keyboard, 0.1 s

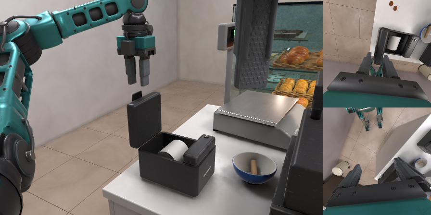R 90 55 170, 0 100 0, -23 0 97, 94. L -71 184 702, 0 100 0, 85 0 -53, 34. Camera 472, -1 36 93, 100 3 0

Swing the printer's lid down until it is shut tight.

L> a2 f9 w1
